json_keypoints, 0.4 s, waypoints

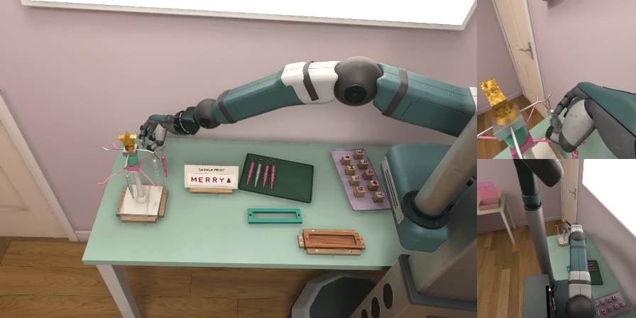R 175 830 187, -43 55 -72, 81 59 -3, 1, tips 18 34 107, 19 57 108, 7 44 68. Base. Camera -490 537 872, 69 2 -72, 9 -99 6
{"arm": {"points": [226.4, 763.4, 272.6, 166.6, 823.6, 187.1, 183.7, 836.1, 186.5], "thumb": [17.7, 34.1, 106.6], "index": [18.6, 56.6, 107.8], "middle": [6.6, 44.0, 67.6]}, "base": [0.0, 0.0, 0.000]}

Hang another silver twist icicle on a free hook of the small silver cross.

{"arm": {"points": [226.2, 763.1, 272.6, 166.2, 823.3, 187.1, 184.5, 836.4, 186.4], "thumb": [17.7, 32.0, 106.5], "index": [18.5, 58.7, 107.7], "middle": [6.5, 43.8, 67.5]}, "base": [0.2, 0.0, 0.000]}
